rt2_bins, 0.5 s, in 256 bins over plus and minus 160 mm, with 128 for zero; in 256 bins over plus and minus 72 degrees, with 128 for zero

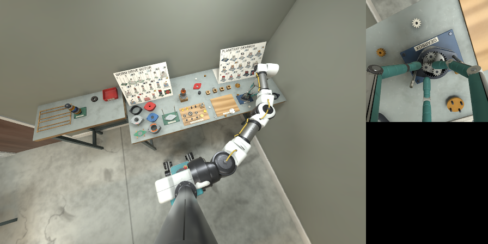R 483 -802 64, -1 0 -100, 84 54 -1, 27, tips 0 -19 199, 16 8 200, -19 10 200. Base. Camera 86 -31 1012, 34 -11 -93, -33 -94 -1

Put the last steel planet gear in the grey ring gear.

0 122 155 161 128 128 127 216 128 128 128 128 129 128 129 128 128 128 128 128
